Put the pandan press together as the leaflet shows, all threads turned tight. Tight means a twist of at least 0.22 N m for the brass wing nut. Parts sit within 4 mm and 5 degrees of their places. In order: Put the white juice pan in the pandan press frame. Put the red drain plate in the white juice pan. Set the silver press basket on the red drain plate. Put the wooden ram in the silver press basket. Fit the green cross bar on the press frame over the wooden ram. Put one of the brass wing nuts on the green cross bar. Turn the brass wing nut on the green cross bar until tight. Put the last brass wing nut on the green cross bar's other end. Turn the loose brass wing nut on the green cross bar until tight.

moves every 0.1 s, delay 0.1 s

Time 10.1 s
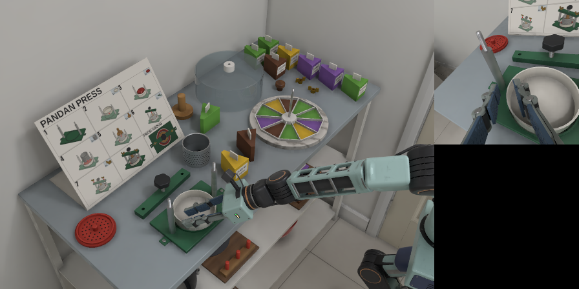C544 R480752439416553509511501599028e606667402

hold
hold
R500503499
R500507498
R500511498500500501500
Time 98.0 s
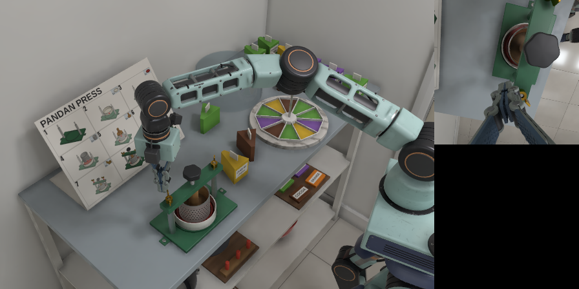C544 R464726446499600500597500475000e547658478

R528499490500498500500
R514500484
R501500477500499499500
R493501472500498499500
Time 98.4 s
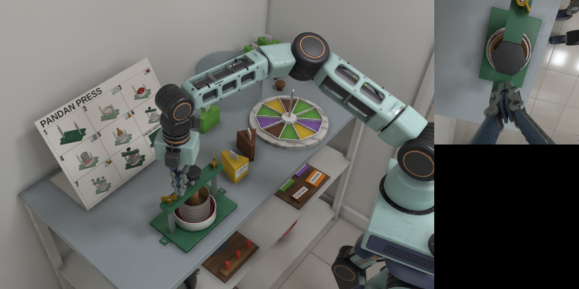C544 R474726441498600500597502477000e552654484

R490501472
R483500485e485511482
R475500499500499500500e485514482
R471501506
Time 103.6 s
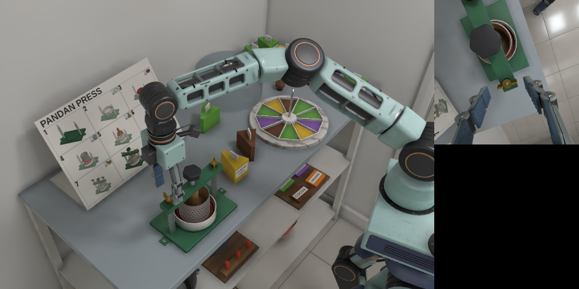C544 R467721438499600500564500423066e548652475

R500513499499491500490
R499515500499493500500
R500512500
R500507500
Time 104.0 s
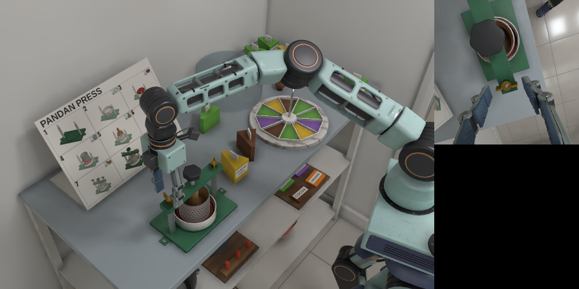C544 R467726438500600499571500429056e547654476

R500504500
hold
hold
R500499500500500500476
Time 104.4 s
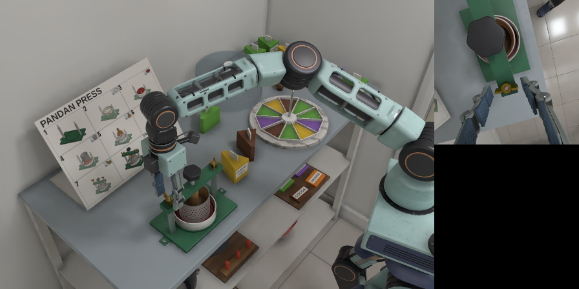C544 R467728438500600499571500430056e547655476

hold
R500500500
hold
hold
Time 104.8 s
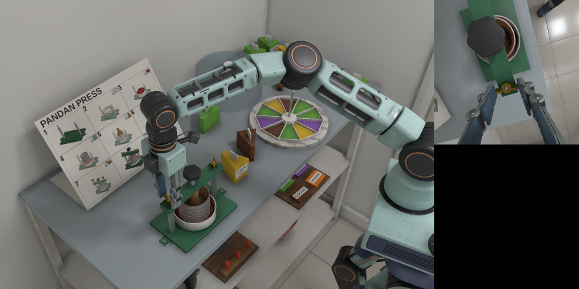C544 R467728438499600499571500430041e547655476

hold
R500500500500504500500e500502501
R500500500500522500500
R500501500500542500500e500495497
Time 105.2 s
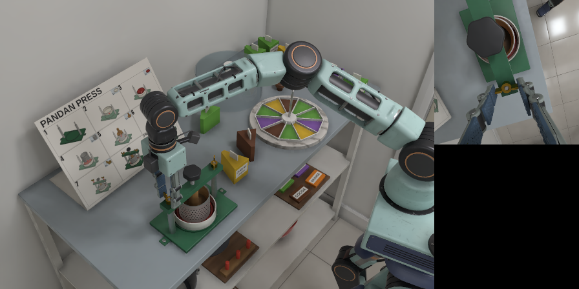C544 R467728438499600499569500428041e547655476

R500501500500550500500
R500501500500551499500e501492495
R500501500500552499500
R501501500500552499500e501493495
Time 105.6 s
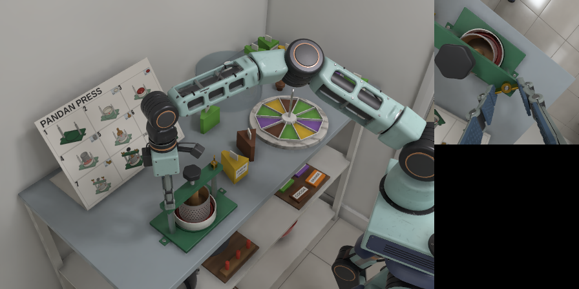C544 R467728438499600499507499400041e548652474

R501501500500552499500
R501501500500549499500
R500501500500531500500e501496497
hold
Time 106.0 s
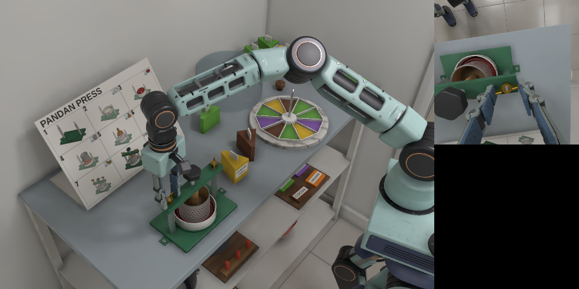C544 R467728438500600499436499423041e548648472

R500500501500502500500
hold
R500500500500501500515
hold
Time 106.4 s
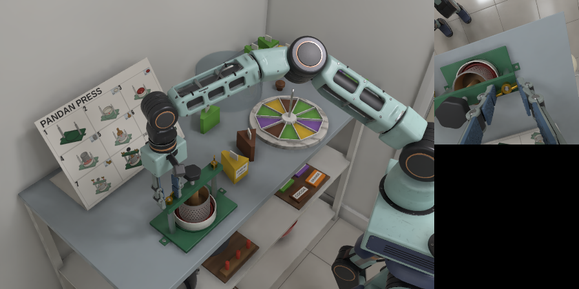C544 R467728438499600499429499430040e549648472

R500500500500500500500
hold
R500498500
R500487500
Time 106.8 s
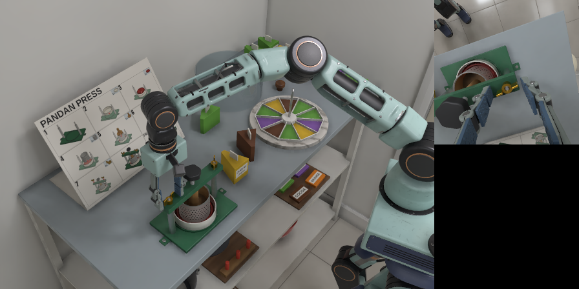C544 R467728438499600499428499430055e549648472

R500474499
R505466495
R511465489e509483497
R519469483e512481499
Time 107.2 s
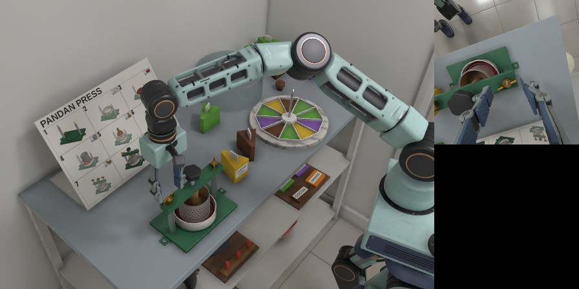C544 R468718437499600499428499430055e550644470

R525474478e515478498
R527478477e515479497
R526480477e514481497
R522484480500500499500e511485496
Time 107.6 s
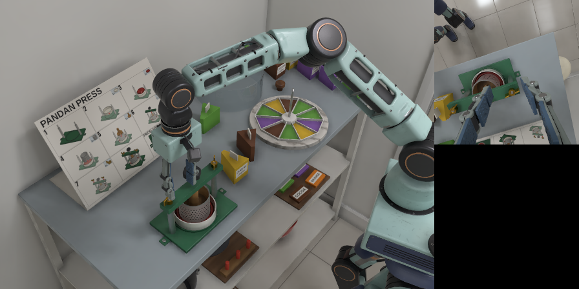C544 R479705427499600499428499430055e558632469

R518488484e509488496
R510493491e505494498
Re501499500
hold
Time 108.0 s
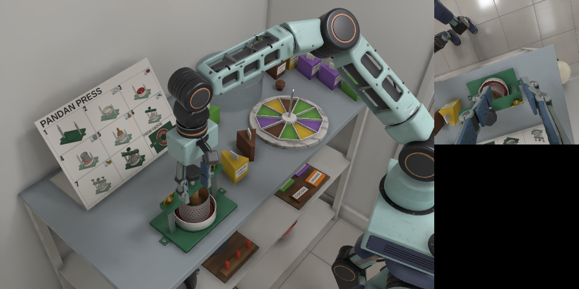C544 R486700421499600499428499430055e561629468

hold
hold
hold
R500500500
